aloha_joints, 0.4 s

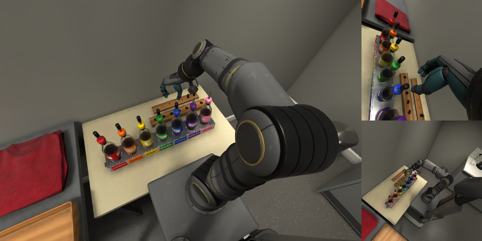R joints -14 -13 -31 122 31 55 -77, 393 -18 293, 0 0 -100, 72 70 0, 34, tips 11 15 105, 18 62 106, 3 62 105. Torso joints 533. Base. Camera 3 128 734, 51 -24 -83, -43 -90 0
[-0.246, -0.232, -0.547, 2.123, 0.549, 0.967, -1.338, 0.43, 0.011, 0.015, 0.105, 0.018, 0.062, 0.106, 0.003, 0.062, 0.105, 0.533, 0.000, 0.000, 0.000]

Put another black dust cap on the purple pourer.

[-0.195, 0.132, -0.669, 1.967, 0.853, 0.968, -1.613, 0.43, 0.013, 0.016, 0.104, 0.018, 0.063, 0.106, 0.003, 0.063, 0.105, 0.533, 0.000, 0.000, 0.000]
